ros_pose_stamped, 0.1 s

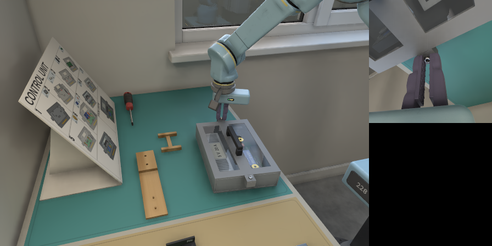R 459 -350 69, 0 0 -100, 92 -40 -1, 7. Base. Camera 738 264 495, -21 -80 -57, -97 25 1
pose: {position: {x: 0.4590, y: -0.3501, z: 0.0686}, orientation: {x: -0.836, y: -0.549, z: 0.000, w: 0.003}}
gripper: {position: 0.0070}
base: {forward: 0.0000, left: 0.0000, turn_left: 0.000}

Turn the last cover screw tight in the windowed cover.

pose: {position: {x: 0.4580, y: -0.3506, z: 0.0666}, orientation: {x: -0.948, y: -0.318, z: 0.000, w: 0.003}}
gripper: {position: 0.0000}
base: {forward: 0.0000, left: 0.0001, turn_left: 0.000}
